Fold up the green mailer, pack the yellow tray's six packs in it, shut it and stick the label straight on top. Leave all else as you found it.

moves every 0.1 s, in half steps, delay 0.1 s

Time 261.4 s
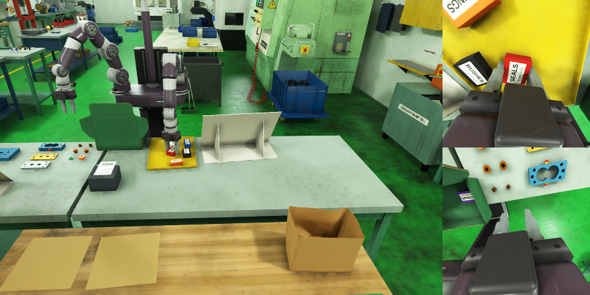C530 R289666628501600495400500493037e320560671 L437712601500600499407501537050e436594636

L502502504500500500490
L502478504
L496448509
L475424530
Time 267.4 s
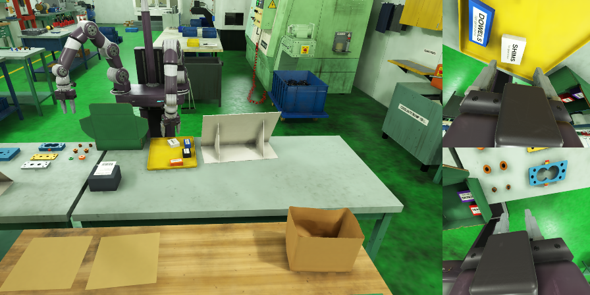C530 R290666628501600495400500493037e320560671 L432697627489598518412499453081e436578647

hold
L503500501
hold
hold
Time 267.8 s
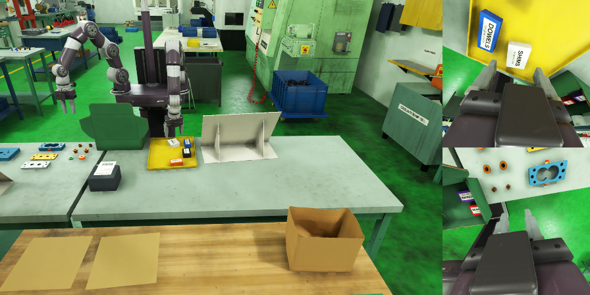C530 R289666628501600495400500493037e320560671 L435697626490598518412500453081e439579646

hold
L496520509500500500496
L490542516
L493554513
L498554505
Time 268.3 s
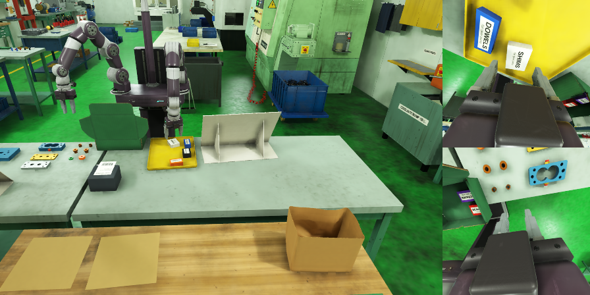C530 R289666628501600495400500493037e320560671 L434702628490598519412500453077e438582644

L501544502
L501532502498500501472
L501516502
L502506504
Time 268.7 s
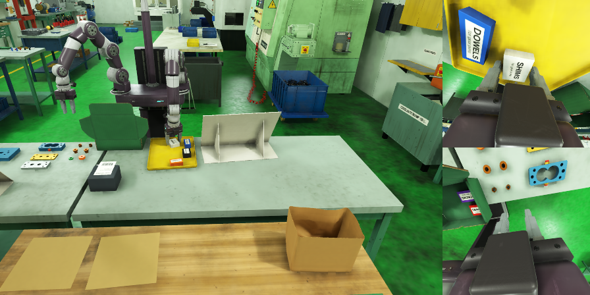C530 R289666628501600495400500493037e320560671 L434711628490598519412500453055e438589640

hold
L502506504500500500490
L502506504500500500490
L502502504500500500490
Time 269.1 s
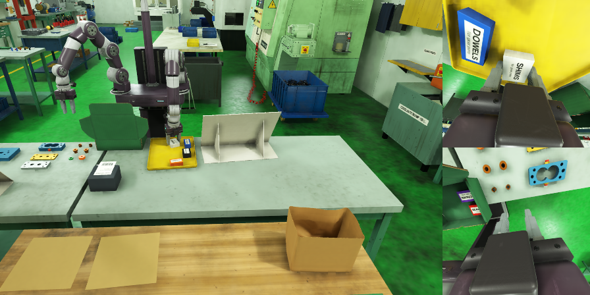C530 R289666628501600495400500493037e320560671 L434711628490598518412500453054e438589639

L501478502
L496450504500502500500
L467426510500514500500
L434422515500530500500
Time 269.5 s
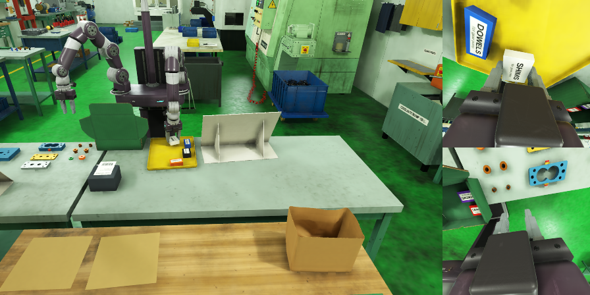C530 R290666627501600495400500493037e320560671 L433705628491598518411500454054e438585642

L404434519500556500500
L390450521501580502500
L384462522503592501500
L383466521503594501500
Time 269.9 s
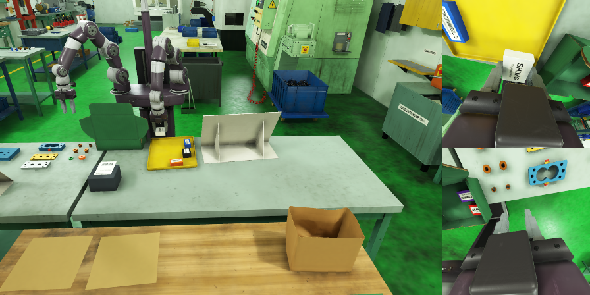C530 R289666628501600495400500493037e320560671 L413692631500598520400501498054e423575651

L381474521501594502500
L382484523502594504500
L381492521502596504500
L378498520501596502500
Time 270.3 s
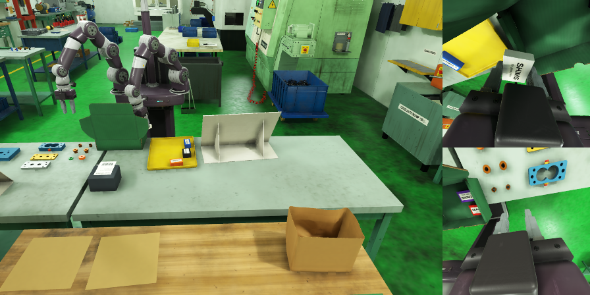C530 R289666628501600495400500493037e320560671 L388688635513598516421501561054e405575658

L377498519501596502500
L379504518501592502500
L394528517500582504500
L416554515500566504500
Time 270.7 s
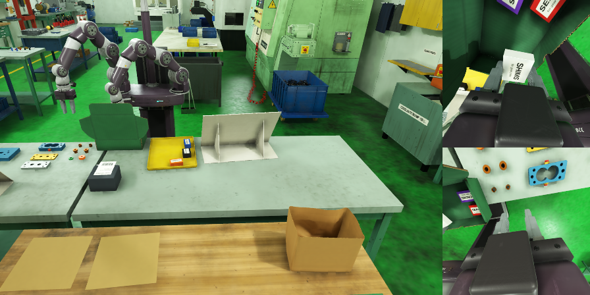C530 R289666628501600495400500493037e320560671 L362689637521598505476500597054e388581665

L453562510499538503500
L484554504
L498532501
hold
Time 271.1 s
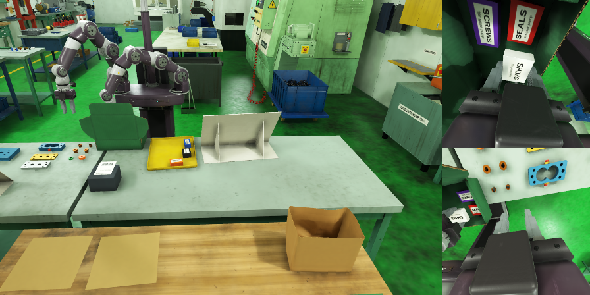C530 R289666628501600495400500493037e320560671 L354701639521598500499500600054e379592666

L501498502500502500500
L502498504
L502498504500500500500
hold
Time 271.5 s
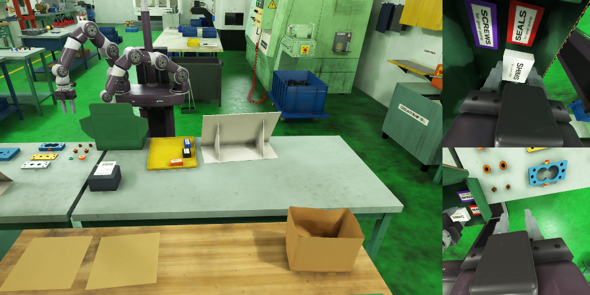C530 R289666628501600495400500493037e320560671 L354701639521598500500500600054e378593665

L503502501
L501528502
L502552504
L502552504
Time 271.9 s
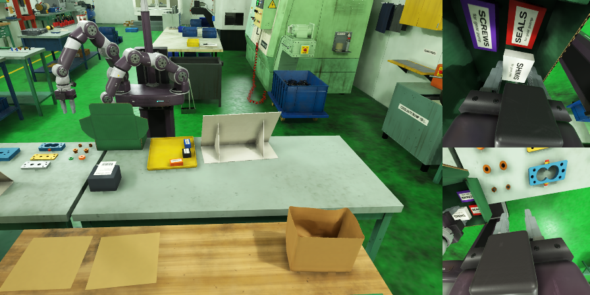C530 R289666628501600495400500493037e320560671 L354705639521598500499500600054e378595665

L501538502498500501514
L501518502498500501509
L504506503
hold
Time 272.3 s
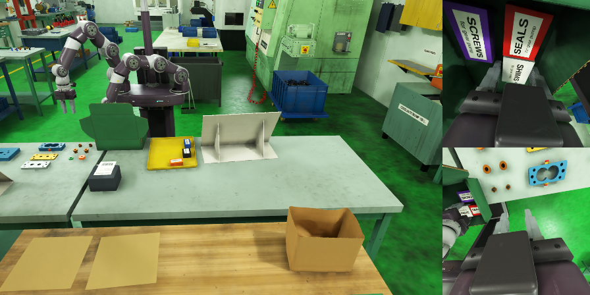C530 R289666628501600495400500493037e320560671 L353712639521598500499500600063e375601664

hold
hold
L501494502
L501470502
L503440501
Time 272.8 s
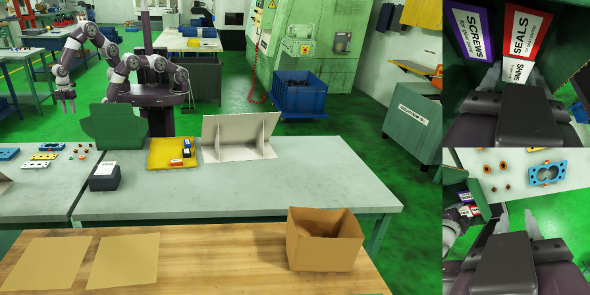C530 R289666628501600495400500493037e320560671 L354711639521598500499500600063e376601664

L510406502
L523392502500494500500
L561414496499472503500
L601450492497450504500
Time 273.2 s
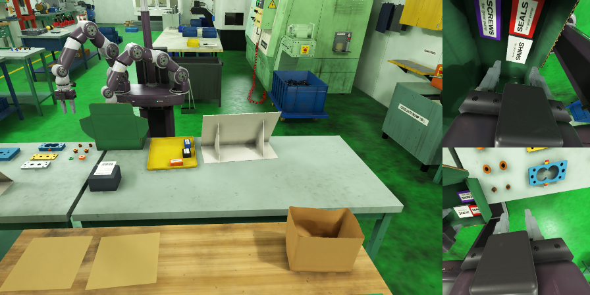C530 R289666628501600495400500493037e320560671 L357693639520598500495501600063e381588667

L624478489495438503500
L631492490493434504505
L631498490493434504500
L631498488493434504500
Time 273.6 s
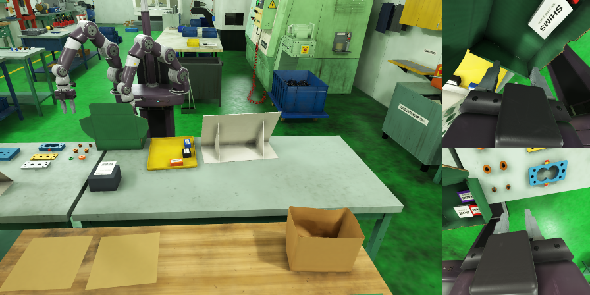C530 R289666628501600495400500493037e320560671 L382689637515599504453504588068e397576665

L628502479493436504500
L625506464493436504500
L616510446495436503500
L610514434495434503503
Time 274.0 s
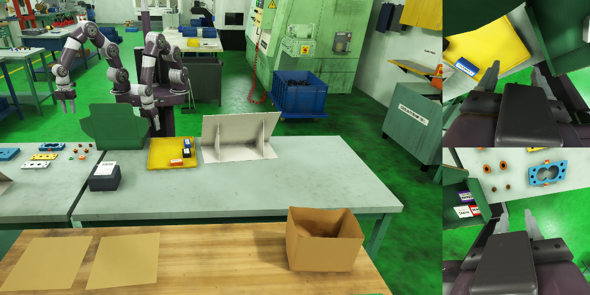C530 R289666628501600495400500493037e320560671 L408690631508600505418504558068e413571660

L606516427493434504500
L606516425491436504500
L607516424492436502500
L607518424492438502500
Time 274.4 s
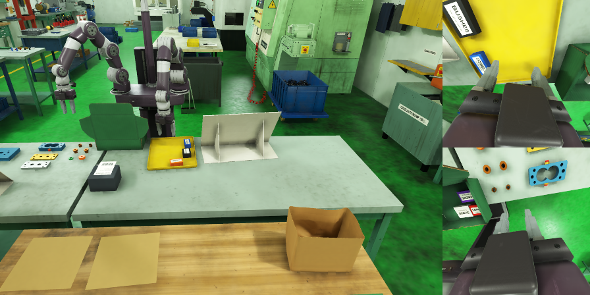C530 R289666628501600495400500493037e320560671 L430693616502600504401502514071e429575651

L605518423492448502500
L602516427494464501500
L584512440496482500500
L560508459497494499500
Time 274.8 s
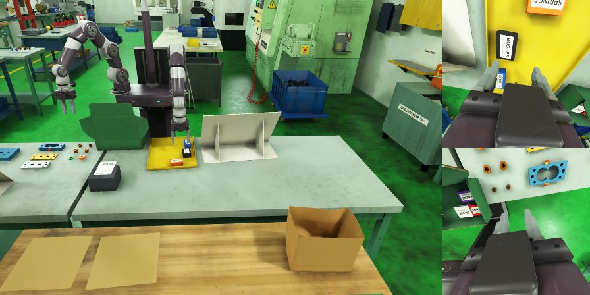C530 R289666628501600495400500493037e320560671 L451697602500600501402500482071e443583643

L532504479
hold
hold
hold
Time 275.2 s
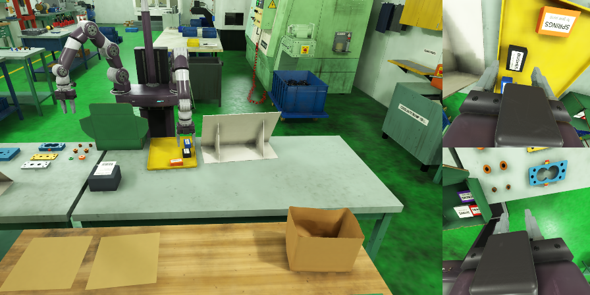C530 R289666628501600495400500493037e320560671 L457698598500600500402500481071e448587641

hold
L503520501500500500485
L504542503
L504554504
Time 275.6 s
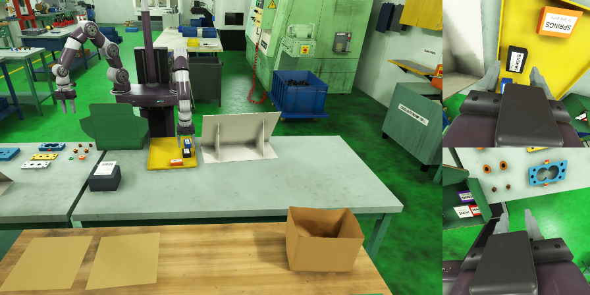C530 R289666628501600495400500493037e320560671 L457701598500600500402500481056e448588640

L504552503
L502544504
L499532503498500501484
L499516503
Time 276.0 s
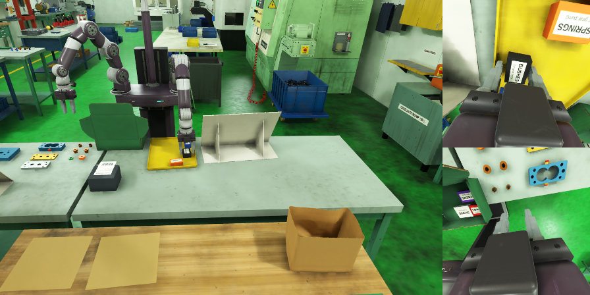C530 R289666628501600495400500493037e320560671 L457711598500600500402500481046e449596637

hold
L499512503
L499512503500500500490
L499512503500500500490
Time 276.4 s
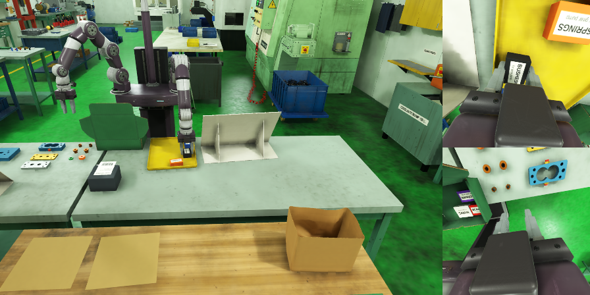C530 R289666628501600495400500493037e320560670 L457711598500600499402500481046e449597636

L499506503500500500490
L499482503
L496452509
L476424532500502500500
L451418563500506500500
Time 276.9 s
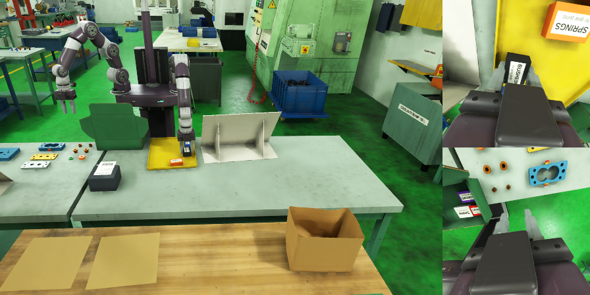C530 R290666627501600495400500493037e320560671 L457707598500600499402500481046e449593638

Re499502498 L430434584502528499500e457418548
L420452596503550501500
L418464599503562501500
L414466597503566501500
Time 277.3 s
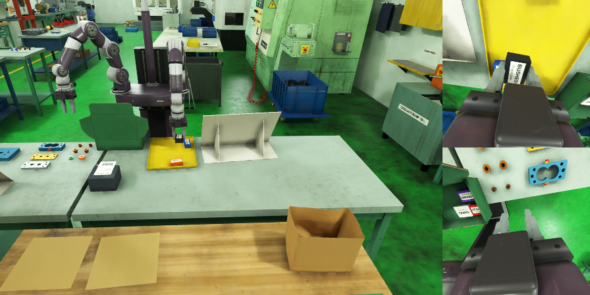C530 R289666628501600495400500493037e320560671 L444694613501600499400501500046e440576648

L402472580503566501500
L388478558503566501500
L377488528504566503500
L371494502502566504500
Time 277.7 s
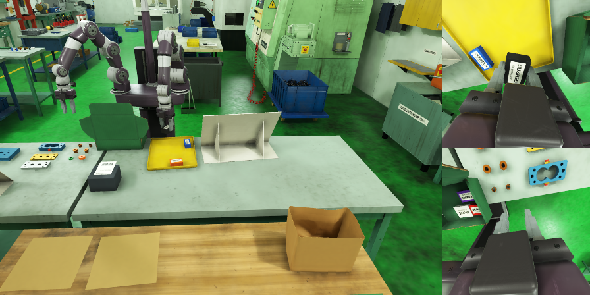C530 R289666628501600495400500493037e320560671 L423688629501600499411502545046e427568658

L368498490502564504500
L367498488501564502500
L366498491499566503500
L366498491500566504500
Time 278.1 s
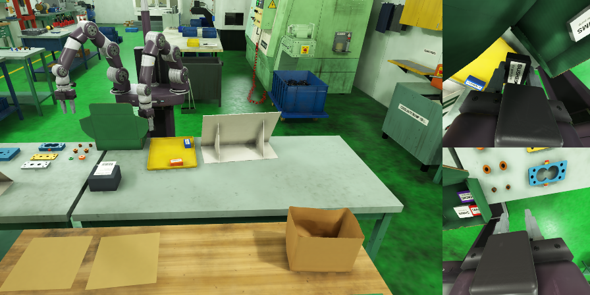C530 R289666628501600495400500493037e320560671 L396688627501600500440501580046e411571659

L366498491500566504500
L369502489500564504500
L386528490499552503500
L407554493499536503500
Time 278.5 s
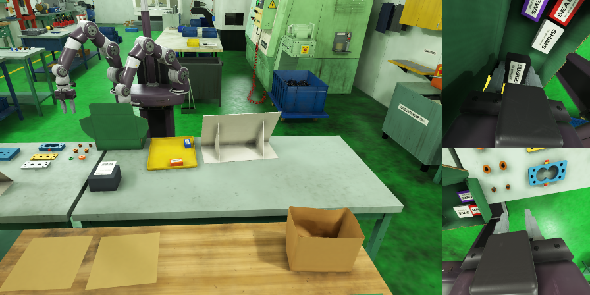C530 R289666628501600495400500493037e320560671 L368688624501600500483500598046e397579659

L445564498499518503500
L480556501
L499534503
hold
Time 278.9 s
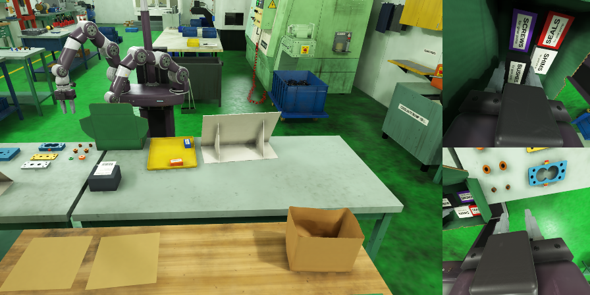C530 R289666628501600495400500493037e320560671 L355700622500600500499500600046e387591656

hold
hold
hold
hold
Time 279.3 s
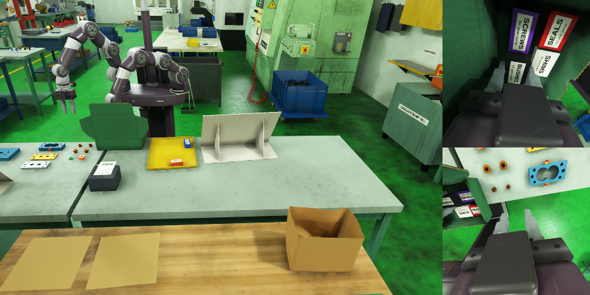C530 R289666628501600495400500493037e320560671 L355702622500600500499500600046e387592656

L503526501
L503554501
L503556501
L502550504499500498514
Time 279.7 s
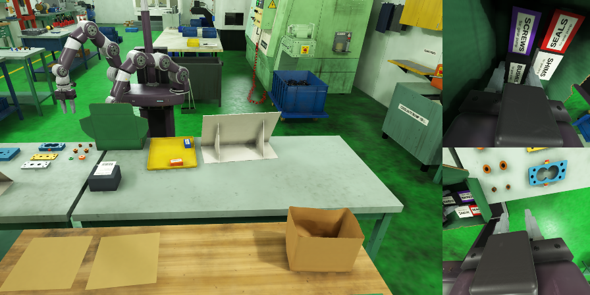C530 R289666628501600495400500493037e320560671 L355706622499600500499500600046e386596655

L502536504501502497509
hold
hold
hold
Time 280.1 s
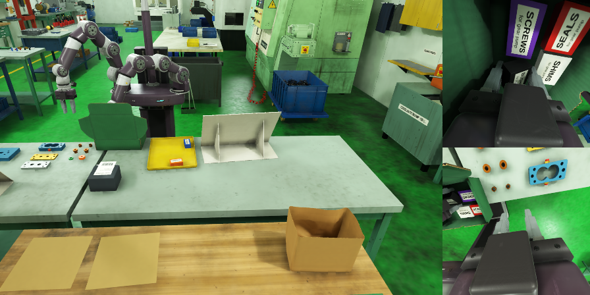C530 R289666628501600494400500493037e320560671 L356713623500600501500499600055e385601653

hold
L503490505
L502468504
L501438502500498500500
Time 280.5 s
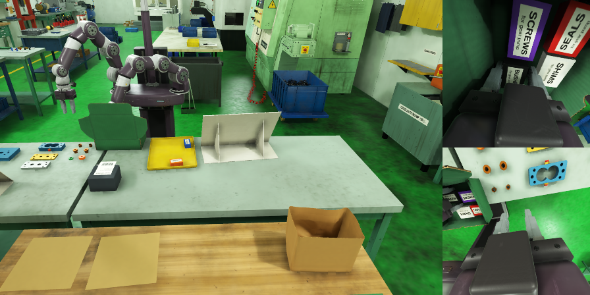C530 R289666628501600495400500493037e320560671 L356713622500600500500500600055e385600653

L507404501500494500500
L523388506501486497500
L563412518504462496500
L601450528508440494504
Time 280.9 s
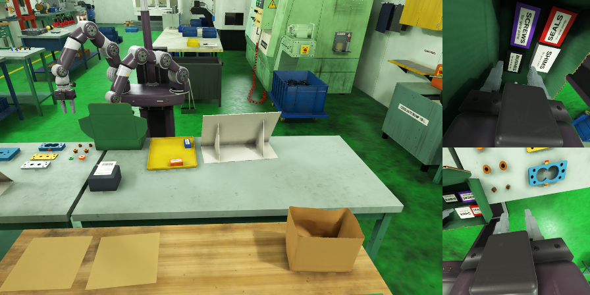C530 R289666628501600495400500493037e320560671 L357695623500600500495500600055e390587658

L623480532510430493500
L631492533509428491500
L632498537509428491500
L631500535509428491500
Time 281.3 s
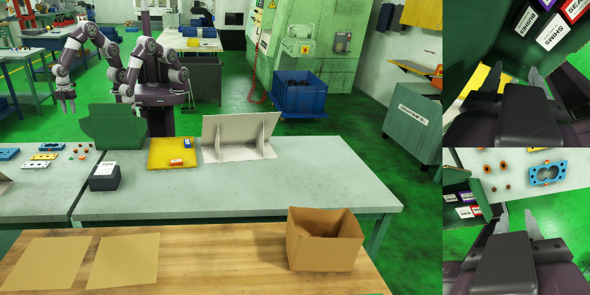C530 R289666628501600495400500493037e320560671 L380689629502600506451496587059e403576659

L634502522509428491500
L635508506509428491500
L633514489509428491505
L630518478507428492503
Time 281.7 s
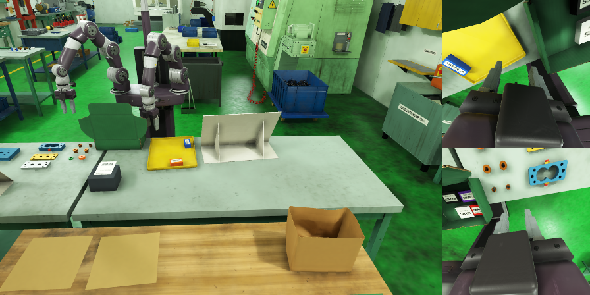C530 R289666628501600495400500493037e320560671 L407690634501599513414495551059e418572657

L630518473507428492500
L631520472507430492500
L631520472507440492500
L627518472505454493500
